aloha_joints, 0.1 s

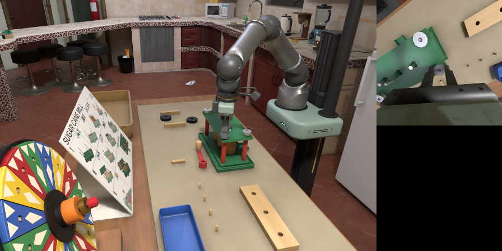R joints -25 46 24 65 -18 72 -108, 548 397 154, 0 0 -100, 40 91 0, 27. Torso joints 506. Base. Camera 854 1174 592, -20 -87 -45, -98 22 1
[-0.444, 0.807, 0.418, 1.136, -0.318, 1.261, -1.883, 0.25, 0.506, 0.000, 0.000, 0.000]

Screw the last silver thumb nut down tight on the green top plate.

[-0.494, 0.799, 0.322, 1.126, -0.245, 1.256, -1.462, 0.19, 0.506, 0.000, 0.000, 0.000]
